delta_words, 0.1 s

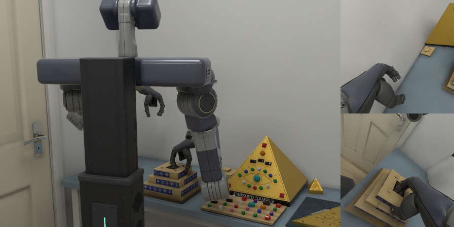R 37 522 1594, -1 100 -1, -84 0 54, 30, tips 15 25 124, 24 70 125, 6 70 125, -10 43 56, -22 41 51. L -81 340 1866, 0 100 0, -85 0 -53, 42, tips 15 -18 124, 24 -75 125, 7 -75 125, -10 -40 66, -21 -39 59. Base. Camera 1423, 0 18 98, 100 2 0

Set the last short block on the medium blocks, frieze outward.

R right 0 open 3t500498500i500502500m500502500r500500500l501500500 L right 0t500500500i500500500m500500500r500500500l500499499
